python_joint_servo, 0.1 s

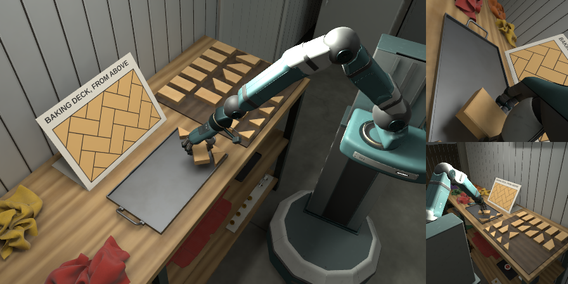R joints 63 37 101 5 -15, 347 -545 68, -12 -10 -99, 63 -78 0, 47, tips 14 15 124, 21 77 125, 4 77 125. Torso joints 639. Base. Camera 1104 -131 1114, -59 -28 -76, -46 89 3
arm.servo_j([1.094, 0.644, 1.754, 0.081, -0.255])
arm.gripper.move(0.047)
arm.move_thumb(0.014, 0.015, 0.124)
arm.move_index(0.021, 0.077, 0.125)
arm.move_middle(0.004, 0.077, 0.125)
torso.move(0.639)
base.move(0.000, 0.000, 0.000)

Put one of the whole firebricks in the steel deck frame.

arm.servo_j([1.104, 0.666, 1.772, 0.034, -0.242])
arm.gripper.move(0.032)
arm.move_thumb(0.016, 0.039, 0.119)
arm.move_index(0.021, 0.062, 0.122)
arm.move_middle(0.004, 0.068, 0.123)
base.move(0.001, 0.000, 0.001)
